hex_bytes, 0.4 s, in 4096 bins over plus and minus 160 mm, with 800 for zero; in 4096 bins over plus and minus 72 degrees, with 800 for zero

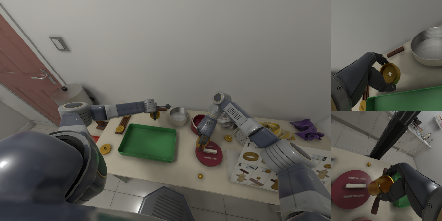R 221 578 297, 0 100 -1, -58 0 -81, 54, tips 15 9 125, 24 78 125, 6 79 125, -10 41 57, -21 41 51. L -78 623 509, 0 100 1, 6 1 -100, 67, tips 15 -4 125, 24 -86 126, 6 -86 125, -10 -43 56, -22 -42 51. Base. Head 20 49. Camera 760, 0 75 66, 100 0 0

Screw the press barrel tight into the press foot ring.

A2C56D8008047FF8DE95D8008008008008008008008008007FC8107F97F980F7F1B19BD07F27FD7FE867759800800800800800800800800800800800800800800800800800800800800
